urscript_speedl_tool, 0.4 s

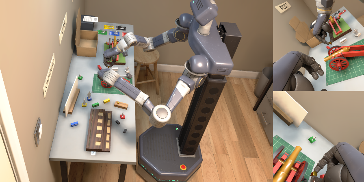R -39 1209 1487, -4 100 0, -100 -4 -3, 1, tips 15 34 124, 16 57 125, 7 44 64, -11 43 57, -22 42 52. L -35 1146 1255, -6 97 23, 27 23 -94, 28, tips 14 -25 124, 23 -68 126, 6 -68 125, -10 -40 66, -21 -40 59. Base. Camera 2138, 8 69 72, 99 -12 0

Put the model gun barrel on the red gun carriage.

speedl(in_tool([0.000, -0.001, 0.046, 0.00, 0.00, 0.00]), a=5) # right
rq_move(255) # right
set_thumb([0.000, 0.000, 0.000]) # right
set_index([0.000, 0.000, 0.000]) # right
set_middle([0.000, 0.000, 0.000]) # right
set_ring([0.000, 0.000, 0.000]) # right
set_little([0.000, 0.000, 0.000]) # right
speedl(in_tool([-0.001, 0.017, -0.012, 0.04, -0.01, -0.02]), a=5) # left
rq_move(181) # left
set_thumb([0.000, 0.000, 0.000]) # left
set_index([0.000, 0.000, 0.000]) # left
set_middle([0.000, 0.000, 0.000]) # left
set_ring([0.000, 0.000, 0.000]) # left
set_little([0.000, 0.000, 0.000]) # left
set_base([0.000, 0.000, 0.000])
